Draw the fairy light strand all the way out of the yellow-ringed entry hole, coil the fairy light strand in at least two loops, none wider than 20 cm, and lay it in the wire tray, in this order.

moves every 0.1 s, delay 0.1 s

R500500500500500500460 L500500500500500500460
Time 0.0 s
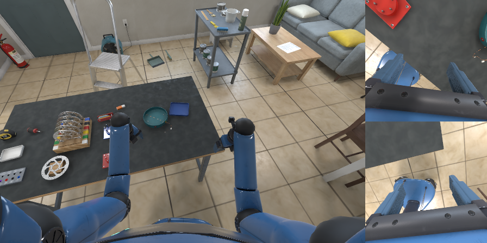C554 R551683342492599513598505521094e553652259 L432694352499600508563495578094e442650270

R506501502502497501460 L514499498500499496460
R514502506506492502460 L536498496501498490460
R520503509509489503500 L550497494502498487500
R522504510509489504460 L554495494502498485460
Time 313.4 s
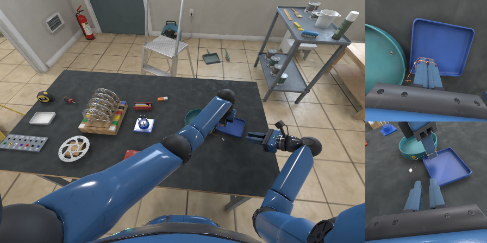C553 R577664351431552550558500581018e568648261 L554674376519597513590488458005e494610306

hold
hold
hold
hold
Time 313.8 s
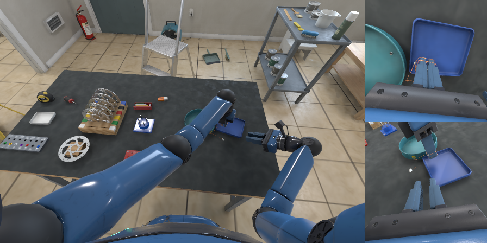C553 R577664351431552550558500581018e568648261 L554674376519597513590488458005e494610306

hold
hold
hold
hold
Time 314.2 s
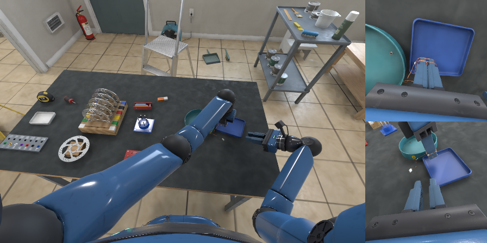C553 R577664351431552550558500581018e568648261 L554674376519597513590488458005e494610306

hold
hold
hold
hold
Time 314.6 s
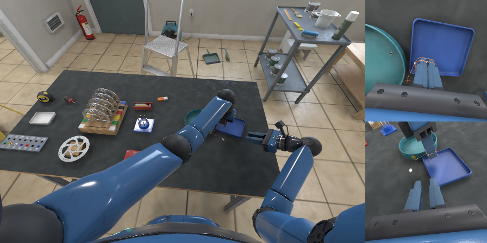C553 R577664351431552550558500581018e568648261 L554674376519597513590488458005e494610306

hold
hold
hold
hold
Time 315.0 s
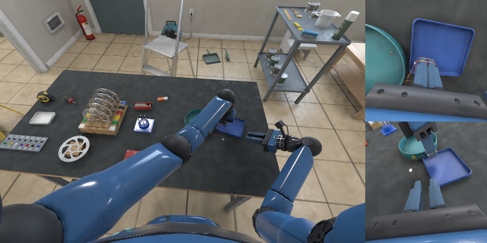C553 R577664351431552550558500581018e568648261 L554674376519597513590488458005e494610306

hold
hold
R500497500503500503500 L500499500500500500504
R499495500506500507500
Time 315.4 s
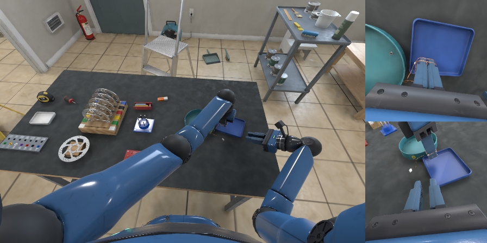C553 R577663351430552550558500581018e568648261 L554674376519597513590488458005e494610306

R499494500507500509500
R499494501506500509500 L500500500
R499496501504500506500
hold
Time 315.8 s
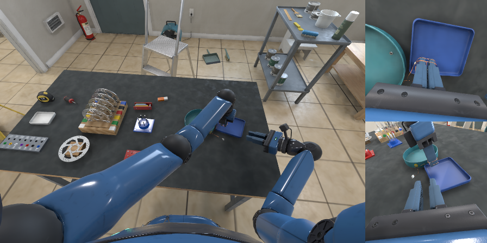C553 R576661351425538554558500581018e568648260 L554674376519597513590488458006e494610306

hold
hold
L498499499
L497499498
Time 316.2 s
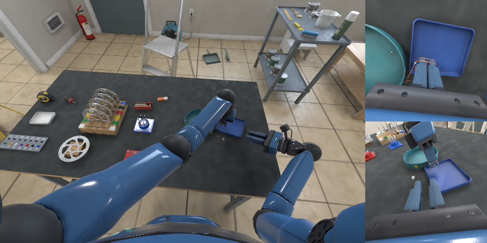C553 R576661351425537554558500581018e568648260 L554674376519597513590488458006e494610306

L496499498
L497498498
L500497499
L502496501
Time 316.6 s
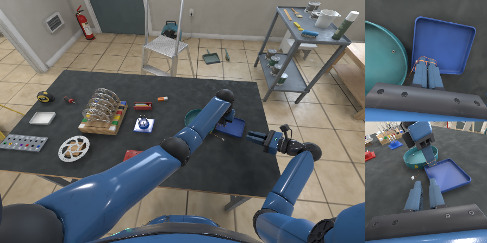C553 R576661351425537554558500581018e568648260 L553673375519597513590488458007e492612305

L500496500
L498496499
hold
hold
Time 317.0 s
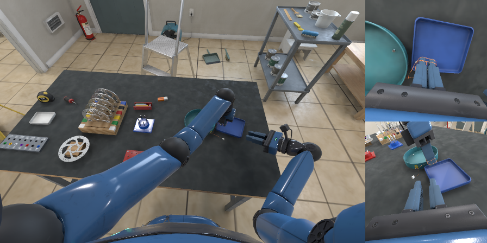C553 R576661351425537554558500581018e568648260 L553672375519597513590488458007e492612305

hold
hold
hold
hold
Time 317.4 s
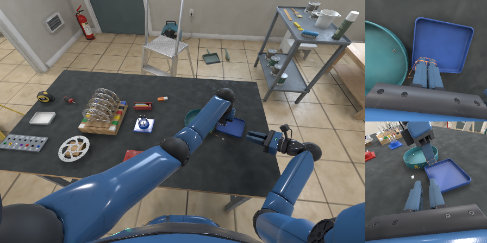C553 R576661351425537554558500581018e568648260 L553672375519597513590488458007e492612305

hold
hold
hold
hold
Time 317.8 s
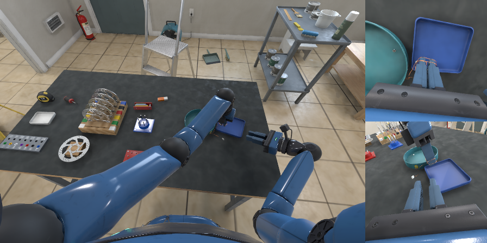C553 R576661351425537554558500581018e568648260 L553672375519597513590488458007e492612305

hold
hold
hold
hold
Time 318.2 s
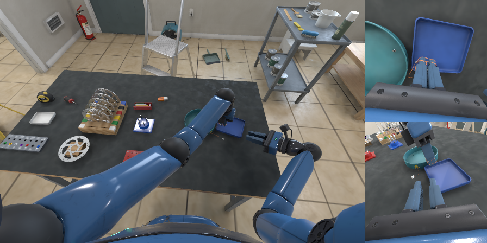C553 R576661351425537554558500581018e568648260 L553672375519597513590488458007e492612305

hold
hold
hold
hold
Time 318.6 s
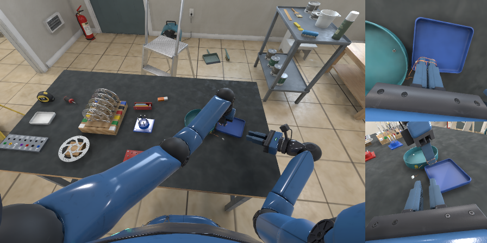C553 R576661351425537554558500581018e568648260 L553672375519597513590488458007e492612305

hold
hold
hold
hold
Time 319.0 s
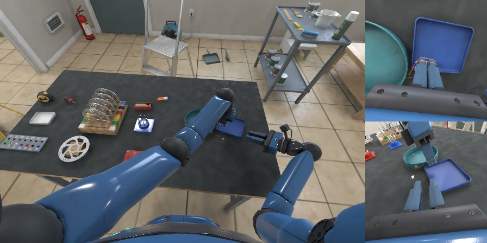C553 R576661351425537554558500581018e568648260 L553672375519597513590488458007e492612305

hold
hold
hold
hold
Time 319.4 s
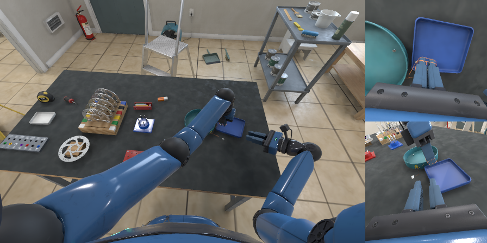C553 R576661351425537554558500581018e568648260 L553672375519597513590488458007e492612305

hold
hold
hold
hold
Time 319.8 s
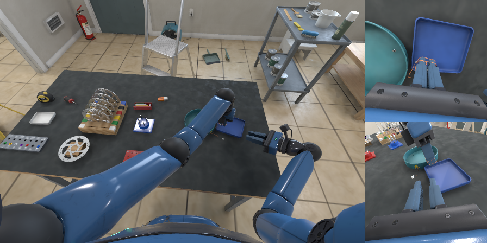C553 R576661351425537554558500581018e568648260 L553672375519597513590488458007e492612305

hold
hold
hold
hold
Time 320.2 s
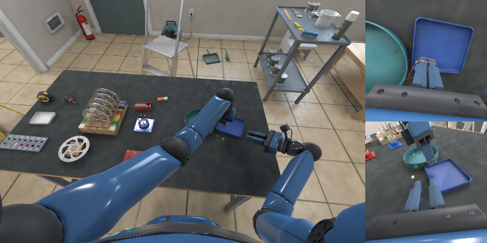C553 R576661351425537554558500581018e568648260 L553672375519597513590488458007e492612305

hold
hold
hold
hold
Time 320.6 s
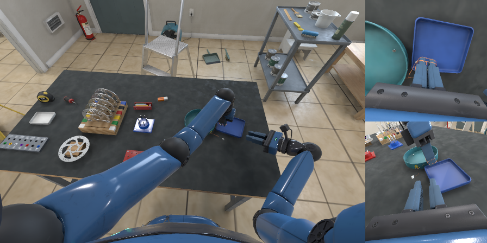C553 R576661351425537554558500581018e568648260 L553672375519597513590488458007e492612305

hold
hold
hold
hold
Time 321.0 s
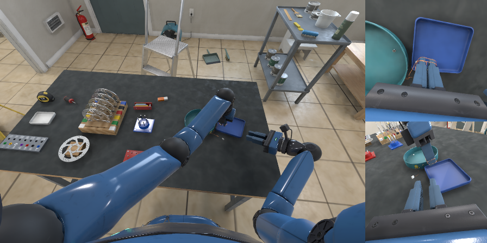C553 R576661351425537554558500581018e568648260 L553672375519597513590488458007e492612305

hold
hold
hold
hold
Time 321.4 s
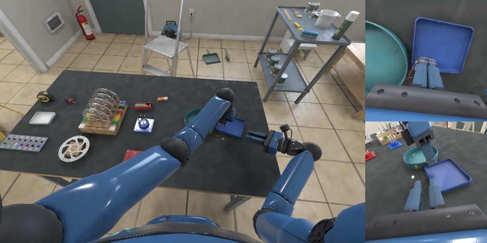C553 R576661351425537554558500581018e568648260 L553672375519597513590488458007e492612305

hold
hold
hold
hold
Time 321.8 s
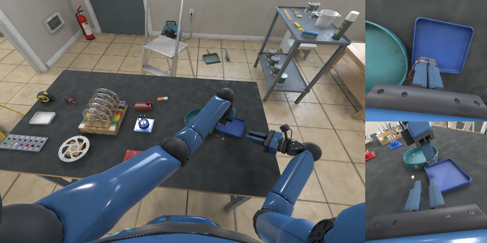C553 R576661351425537554558500581018e568648260 L553672375519597513590488458007e492612305

hold
hold
hold
hold
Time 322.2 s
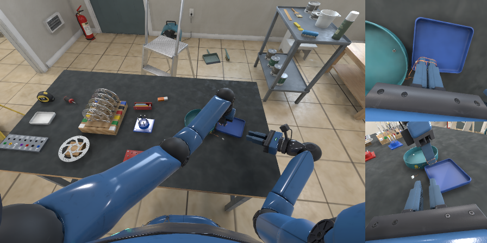C553 R576661351425537554558500581018e568648260 L553672375519597513590488458007e492612305

hold
hold
hold
hold
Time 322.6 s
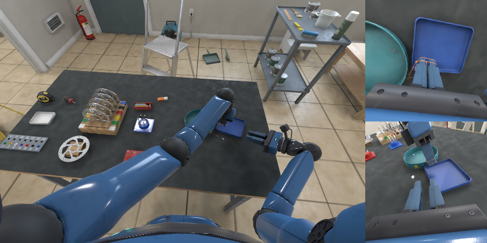C553 R576661351425537554558500581018e568648260 L553672375519597513590488458007e492612305

hold
hold
hold
hold
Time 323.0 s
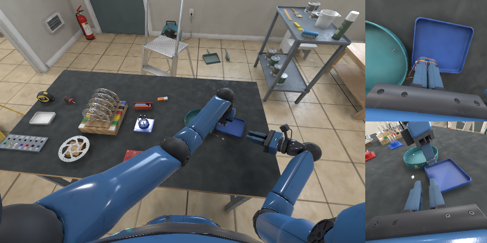C553 R576661351425537554558500581018e568648260 L553672375519597513590488458007e492612305

hold
hold
hold
hold
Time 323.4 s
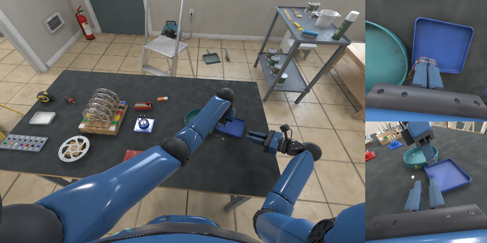C553 R576661351425537554558500581018e568648260 L553672375519597513590488458007e492612305

hold
hold
hold
hold
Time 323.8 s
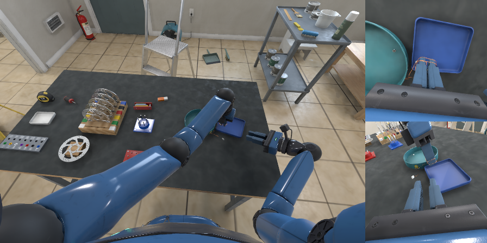C553 R576661351425537554558500581018e568648260 L553672375519597513590488458007e492612305

hold
hold
hold
hold
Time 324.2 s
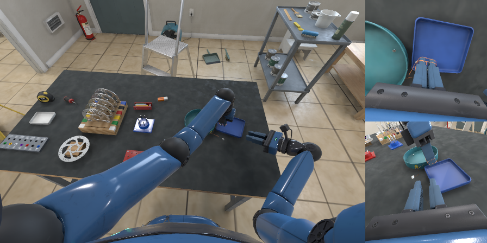C553 R576661351425537554558500581018e568648260 L553672375519597513590488458007e492612305

hold
hold
hold
hold
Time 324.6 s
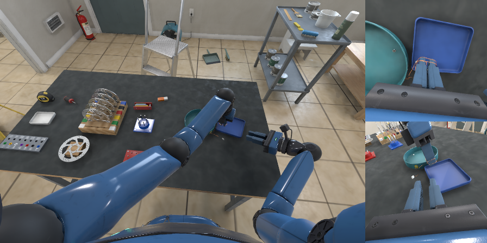C553 R576661351425537554558500581018e568648260 L553672375519597513590488458007e492612305

hold
hold
hold
hold
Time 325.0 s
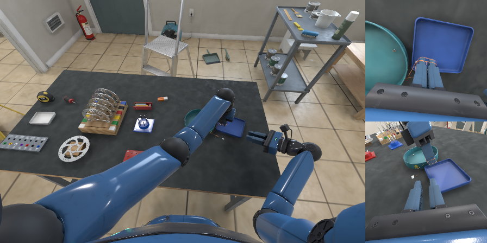C553 R576661351425537554558500581018e568648260 L553672375519597513590488458007e492612305

hold
hold
hold
hold
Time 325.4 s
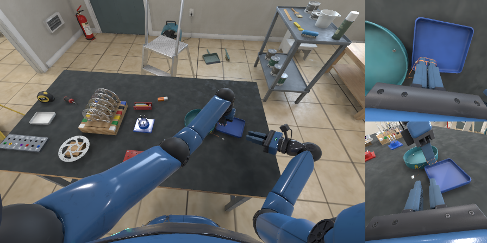C553 R576661351425537554558500581018e568648260 L553672375519597513590488458007e492612305

hold
hold
hold
hold
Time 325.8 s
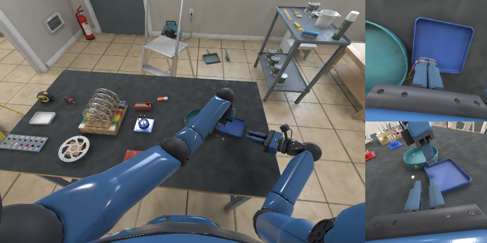C553 R576661351425537554558500581018e568648260 L553672375519597513590488458007e492612305

hold
hold
hold
hold
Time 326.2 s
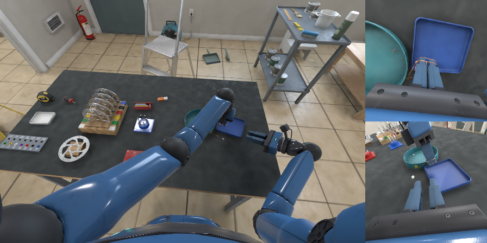C553 R576661351425537554558500581018e568648260 L553672375519597513590488458007e492612305

hold
hold
hold
hold
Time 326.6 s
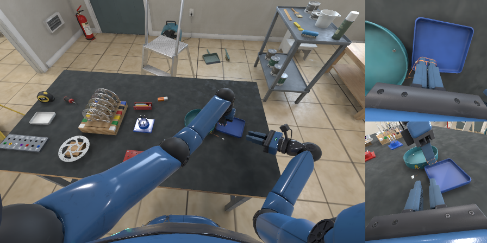C553 R576661351425537554558500581018e568648260 L553672375519597513590488458007e492612305

hold
hold
hold
hold
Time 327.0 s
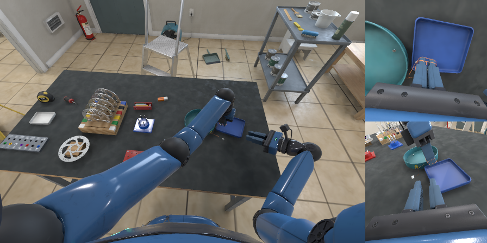C553 R576661351425537554558500581018e568648260 L553672375519597513590488458007e492612305

hold
hold
hold
hold
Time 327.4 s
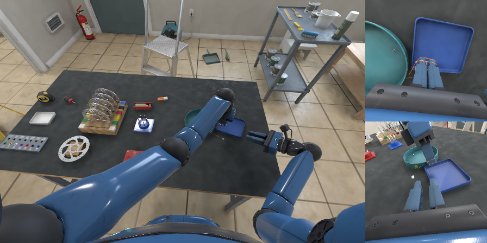C553 R576661351425537554558500581018e568648260 L553672375519597513590488458007e492612305

hold
R494501507502498499532
R488502514504496498500
R486503517504495497500
